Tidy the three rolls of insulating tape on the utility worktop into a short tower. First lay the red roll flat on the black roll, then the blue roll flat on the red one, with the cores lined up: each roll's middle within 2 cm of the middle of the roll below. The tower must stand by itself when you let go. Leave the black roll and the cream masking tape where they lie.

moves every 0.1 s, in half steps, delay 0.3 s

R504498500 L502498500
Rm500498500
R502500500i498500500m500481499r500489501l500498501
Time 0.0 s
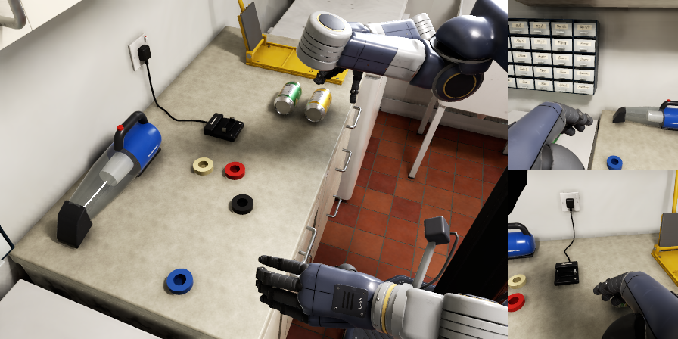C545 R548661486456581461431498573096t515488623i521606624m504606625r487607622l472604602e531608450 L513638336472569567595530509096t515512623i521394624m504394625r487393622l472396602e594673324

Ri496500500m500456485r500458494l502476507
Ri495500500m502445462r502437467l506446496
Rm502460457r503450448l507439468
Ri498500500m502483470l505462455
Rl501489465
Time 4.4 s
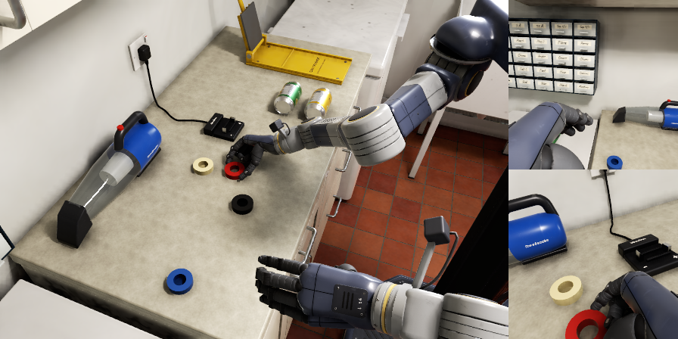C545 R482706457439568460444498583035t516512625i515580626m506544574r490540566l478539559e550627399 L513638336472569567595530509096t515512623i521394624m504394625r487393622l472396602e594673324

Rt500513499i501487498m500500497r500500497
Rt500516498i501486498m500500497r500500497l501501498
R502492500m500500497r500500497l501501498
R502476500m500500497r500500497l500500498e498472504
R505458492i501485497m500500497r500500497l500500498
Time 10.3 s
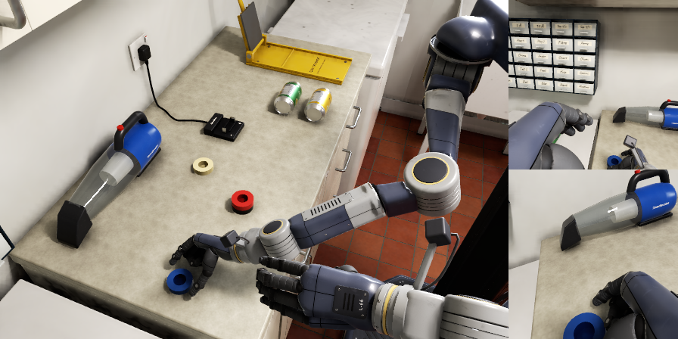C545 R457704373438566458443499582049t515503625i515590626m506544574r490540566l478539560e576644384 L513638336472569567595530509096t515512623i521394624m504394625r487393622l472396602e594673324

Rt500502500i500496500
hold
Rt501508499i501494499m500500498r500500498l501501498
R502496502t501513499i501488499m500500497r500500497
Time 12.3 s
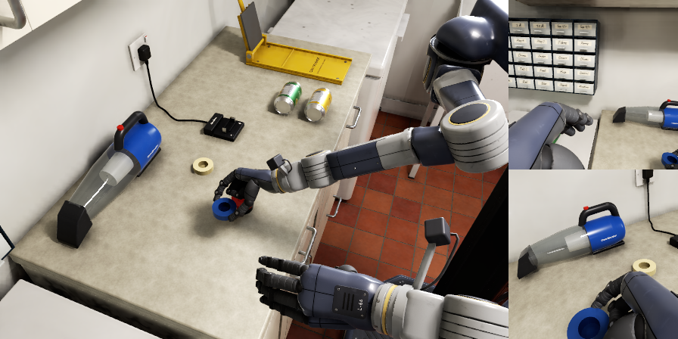C545 R480688409437567459444498583032t515515624i515580625m506545563r490542556l478542552e585612381 L513638336472569567595530509096t515512623i521394624m504394625r487393622l472396602e594673324

R531518551e480514502
R521512534e484512502
R512508519e490506501
Re496502500
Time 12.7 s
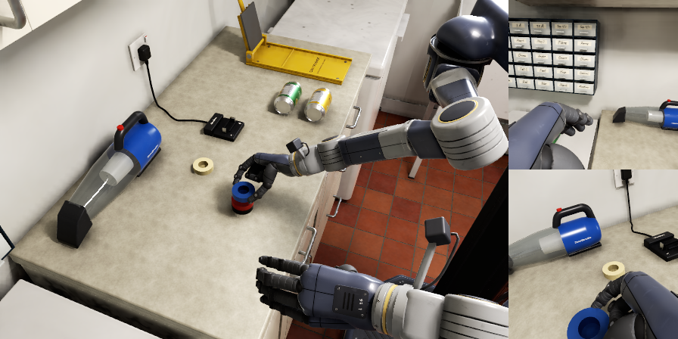C545 R490691425437567460445498583032t515515624i515580625m506545562r490542556l478542551e581611382 L513638336472569567595530509096t515512623i521394624m504394625r487393622l472396602e594673324

hold
hold
R490506497
R482516494
R484522497
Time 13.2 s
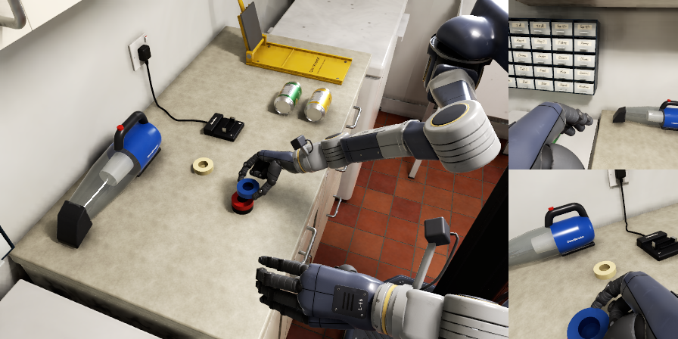C545 R492693428437567460445498583032t515515624i515580625m506545562r490542556l478542551e579613382 L513638336472569567595530509096t515512623i521394624m504394625r487393622l472396602e594673324

R492522499
R498516500
R500510500
hold
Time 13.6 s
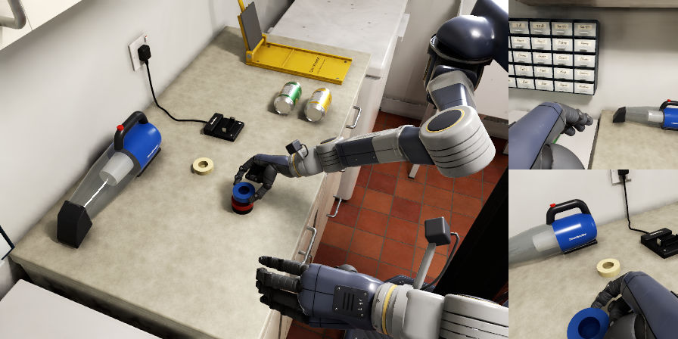C545 R489696427437566460445498583032t515515624i515580625m506545562r490542556l478542551e578617382 L513638336472569567595530509096t515512623i521394624m504394625r487393622l472396602e594673324

hold
hold
Re506510497
Re519530492
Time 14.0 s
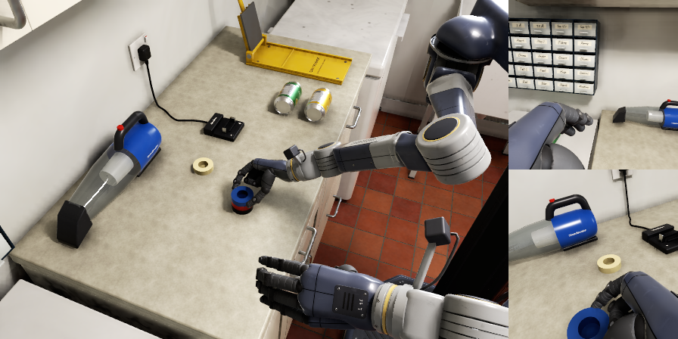C545 R488699427437566460445498583032t515515624i515580625m506545562r490542556l478542551e578620382 L513638336472569567595530509096t515512623i521394624m504394625r487393622l472396602e594673324

Re527540489
Re529542489
Re531546491
Re529542493
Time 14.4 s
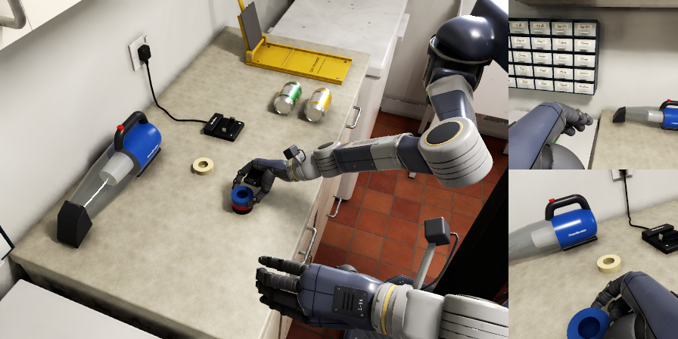C545 R488699427437567460445498583032t515515624i515580625m506545562r490542556l478542551e580622381 L513638336472569567595530509096t515512623i521394624m504394625r487393622l472396602e594673324

Rt500511499i501490499r500501500e522540498
R502498502t500503500i500497500r500501500e518528498
R502496502t500499500i500501500r500499500e508512499
R502494502t500498500i500502500r500499500
